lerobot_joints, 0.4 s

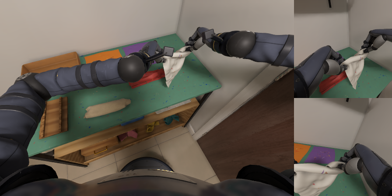R joints 103 60 -113 115 34 -33 95, 602 -177 1047, 31 42 -85, 94 -1 34, 0, tips 15 38 125, 22 50 126, 2 48 126, -12 47 122, -27 49 110. L joints 66 25 -76 120 13 -76 105, 529 -64 1047, 33 -55 -76, -94 -12 -32, 0, tips 15 -42 125, 21 -52 126, 3 -45 125, -12 -47 122, -28 -49 109. Torso joints 707. Base. Head 0 58. Camera 119 0 1404, 53 0 -85, 0 -100 0
{"right_j1.pos": 103.3, "right_j2.pos": 59.9, "right_j3.pos": -112.8, "right_j4.pos": 114.8, "right_j5.pos": 34.0, "right_j6.pos": -33.2, "right_j7.pos": 95.4, "right_grip.pos": 0, "right_thumb_x.pos": 14.9, "right_thumb_y.pos": 38.5, "right_thumb_z.pos": 124.7, "right_index_x.pos": 22.1, "right_index_y.pos": 50.4, "right_index_z.pos": 125.7, "right_middle_x.pos": 2.3, "right_middle_y.pos": 48.1, "right_middle_z.pos": 125.8, "right_ring_x.pos": -12.3, "right_ring_y.pos": 47.1, "right_ring_z.pos": 121.7, "right_little_x.pos": -27.1, "right_little_y.pos": 48.5, "right_little_z.pos": 109.7, "left_j1.pos": 65.7, "left_j2.pos": 24.7, "left_j3.pos": -75.7, "left_j4.pos": 120.4, "left_j5.pos": 12.8, "left_j6.pos": -75.9, "left_j7.pos": 105.1, "left_grip.pos": 0, "left_thumb_x.pos": 15.2, "left_thumb_y.pos": -41.5, "left_thumb_z.pos": 124.8, "left_index_x.pos": 21.3, "left_index_y.pos": -52.3, "left_index_z.pos": 126.2, "left_middle_x.pos": 2.7, "left_middle_y.pos": -45.4, "left_middle_z.pos": 124.8, "left_ring_x.pos": -12.2, "left_ring_y.pos": -46.7, "left_ring_z.pos": 121.9, "left_little_x.pos": -27.6, "left_little_y.pos": -48.8, "left_little_z.pos": 108.7, "t1.pos": 707.5, "forward.pos": 0.0, "left.pos": 0.0, "turn_left.pos": 0.0, "pan.pos": 0.1, "tilt.pos": 58.1}

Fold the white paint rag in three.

{"right_j1.pos": 107.7, "right_j2.pos": 60.3, "right_j3.pos": -122.6, "right_j4.pos": 108.1, "right_j5.pos": 47.1, "right_j6.pos": -11.2, "right_j7.pos": 82.1, "right_grip.pos": 0, "right_thumb_x.pos": 19.7, "right_thumb_y.pos": 71.8, "right_thumb_z.pos": 107.7, "right_index_x.pos": 18.2, "right_index_y.pos": 30.1, "right_index_z.pos": 116.3, "right_middle_x.pos": 4.8, "right_middle_y.pos": 38.8, "right_middle_z.pos": 120.8, "right_ring_x.pos": -12.3, "right_ring_y.pos": 47.3, "right_ring_z.pos": 121.7, "right_little_x.pos": -27.0, "right_little_y.pos": 48.5, "right_little_z.pos": 109.7, "left_j1.pos": 71.3, "left_j2.pos": 20.2, "left_j3.pos": -75.2, "left_j4.pos": 120.3, "left_j5.pos": 16.1, "left_j6.pos": -89.1, "left_j7.pos": 101.5, "left_grip.pos": 0, "left_thumb_x.pos": 19.3, "left_thumb_y.pos": -75.4, "left_thumb_z.pos": 107.3, "left_index_x.pos": 19.1, "left_index_y.pos": -31.6, "left_index_z.pos": 116.6, "left_middle_x.pos": 4.6, "left_middle_y.pos": -38.5, "left_middle_z.pos": 120.6, "left_ring_x.pos": -12.2, "left_ring_y.pos": -46.8, "left_ring_z.pos": 121.9, "left_little_x.pos": -27.5, "left_little_y.pos": -48.8, "left_little_z.pos": 108.7, "t1.pos": 707.6, "forward.pos": 0.0, "left.pos": 0.0, "turn_left.pos": 0.0, "pan.pos": 0.2, "tilt.pos": 58.0}
